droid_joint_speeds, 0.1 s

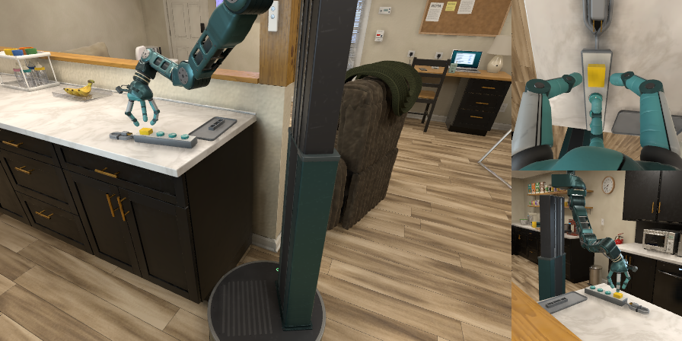R joints 47 41 60 41 -98 97, 488 -327 89, 2 0 -100, -73 -69 -1, 48, tips 0 -34 152, 28 16 151, -27 16 151. Torso joints 819. Base. Camera 121 814 491, -7 -87 -49, -100 7 1

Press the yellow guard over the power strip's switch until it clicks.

[0.02, -0.05, 0.69, 0.11, -0.50, 0.43, 0.44, 0.000, -0.060, 0.002, 0.053, 0.029, 0.002, -0.051, 0.026, 0.002, 0.000, 0.000, 0.000, 0.00]
